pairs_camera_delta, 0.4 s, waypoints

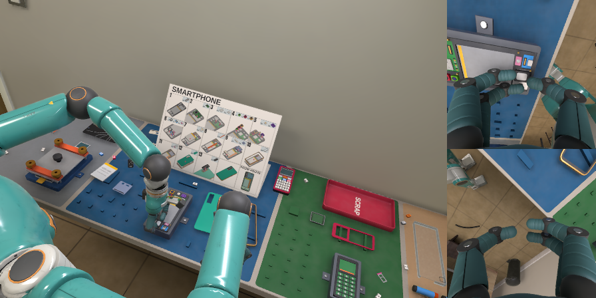R 2 298 844, -9 75 66, 91 -21 36, 14, tips 0 -16 130, 12 15 131, -12 15 130. L -204 227 1015, -13 76 64, -23 60 -76, 9, tips 0 17 130, 12 -16 131, -12 -3 129. Base. Camera 881, 9 -76 -65

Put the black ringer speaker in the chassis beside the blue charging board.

R: position x=+0 y=+0 z=+0 rotation rx=+0.3 ry=-0.2 rz=+0.0 thumb thumb_x=+0 thumb_y=+0 thumb_z=+0 index index_x=+0 index_y=+0 index_z=+0 middle middle_x=+0 middle_y=+0 middle_z=+0 | L: position x=+0 y=+2 z=+1 grip=-9 thumb thumb_x=+0 thumb_y=-3 thumb_z=-2 index index_x=+0 index_y=+5 index_z=-2 middle middle_x=+0 middle_y=-1 middle_z=+0 | base forward=+0 left=+0 turn_left=+0.0
